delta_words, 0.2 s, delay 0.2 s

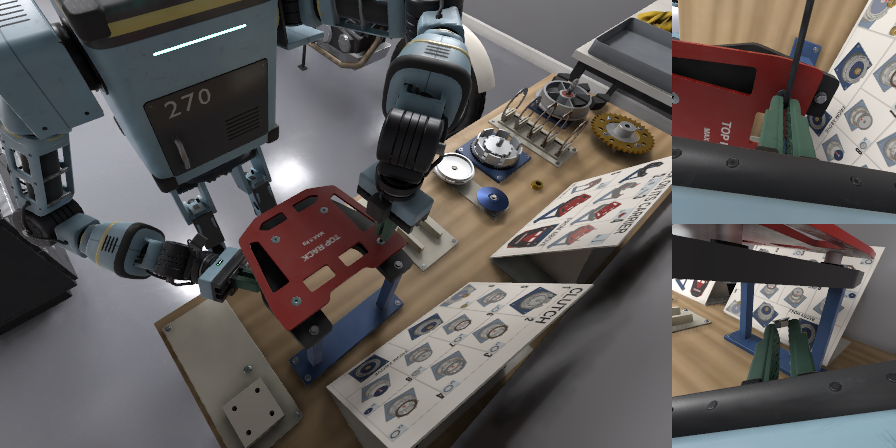R -99 636 292, 96 -9 -27, -29 -37 -88, 11. L 109 515 343, 0 100 -1, 69 -1 -73, 4. Base. Camera 771, 4 82 57, 100 -5 0

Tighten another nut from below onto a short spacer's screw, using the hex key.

R right 61 up 10 away 68 tipaway 15 ccw 5 tipright 15 close 11 L left 1 down 1 cw 1 close 4 B500500500
